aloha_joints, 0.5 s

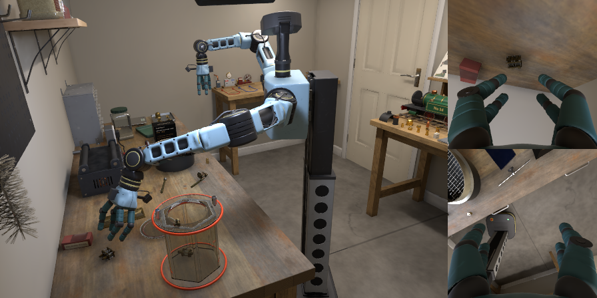R joints -15 133 23 99 -49 87 -68, 438 -333 300, -1 0 -100, 1 -100 0, 112, tips 19 -66 131, 19 66 131, -19 66 131, -19 -66 131. L joints 103 66 -121 69 -108 55 153, 578 602 92, 36 42 -83, -76 65 0, 48, tips 19 32 131, 19 -32 131, -19 -32 131, -19 33 132. Torso joints 751. Base. Camera 139 1324 642, 12 -92 -38, -99 -11 -6
[1.796, 1.156, -2.115, 1.197, -1.893, 0.952, 2.667, 0.43, 0.019, 0.032, 0.131, 0.019, -0.032, 0.131, -0.019, -0.032, 0.131, -0.019, 0.033, 0.132, -0.266, 2.322, 0.410, 1.721, -0.853, 1.516, -1.190, 1.00, 0.019, -0.066, 0.131, 0.019, 0.066, 0.131, -0.019, 0.066, 0.131, -0.019, -0.066, 0.131, 0.751, 0.000, 0.000, 0.000]

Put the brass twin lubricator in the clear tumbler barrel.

[1.668, 1.056, -2.128, 1.123, -2.003, 0.843, 2.982, 0.44, 0.019, 0.033, 0.131, 0.019, -0.032, 0.131, -0.019, -0.033, 0.131, -0.019, 0.033, 0.132, -0.265, 2.321, 0.410, 1.723, -0.853, 1.517, -1.190, 1.00, 0.019, -0.066, 0.131, 0.019, 0.066, 0.131, -0.019, 0.066, 0.131, -0.019, -0.066, 0.131, 0.751, 0.000, 0.000, 0.000]
